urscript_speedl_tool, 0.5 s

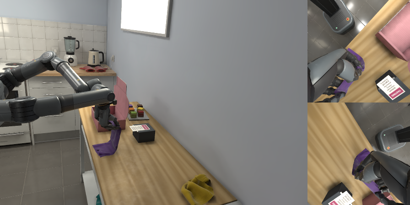R -155 518 1084, 61 60 52, -45 80 -39, 0, tips 16 41 124, 24 51 125, 6 51 126, -13 48 121. L -209 519 1177, 77 60 22, 58 -80 17, 0, tips 18 -47 119, 25 -60 124, 6 -58 124, -13 -55 121. Base. Camera 1478, 3 32 95, 100 -9 0

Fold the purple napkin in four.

speedl(in_tool([0.012, 0.020, 0.052, -0.08, -0.05, -0.06]), a=5) # right
rq_move(255) # right
set_thumb([0.000, 0.000, 0.000]) # right
set_index([0.000, 0.000, 0.000]) # right
set_middle([0.000, 0.000, 0.000]) # right
set_ring([0.000, 0.000, 0.000]) # right
speedl(in_tool([-0.001, -0.024, 0.045, 0.09, 0.08, -0.06]), a=5) # left
rq_move(255) # left
set_thumb([0.000, 0.000, 0.000]) # left
set_index([0.000, 0.000, 0.000]) # left
set_middle([0.000, 0.000, 0.000]) # left
set_ring([0.000, 0.000, 0.000]) # left
set_base([0.000, 0.000, 0.000])
